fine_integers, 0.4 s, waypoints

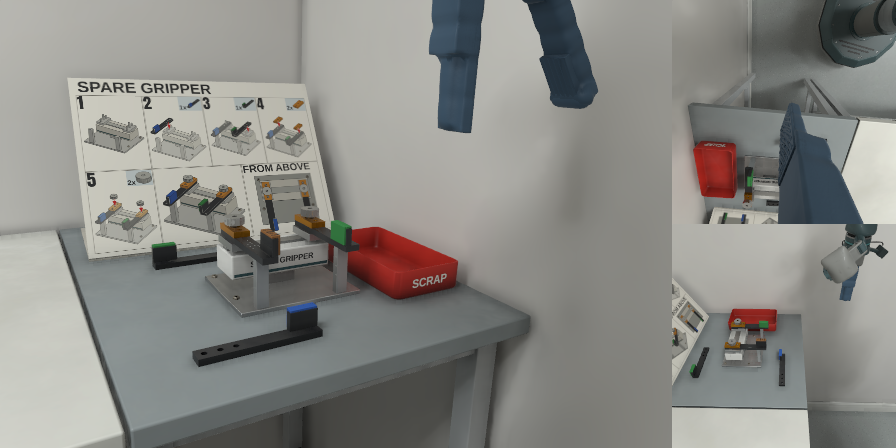R 310 -434 257, 0 0 -100, 5 100 0, 90. Base. Camera -23 -195 280, 89 -38 -26, -39 -92 3
30973,-43406,25686,-800,-31385,-41,9000,0,0,0

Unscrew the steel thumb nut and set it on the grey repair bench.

38194,-41912,23741,-10937,-29715,-400,5500,12,0,-1
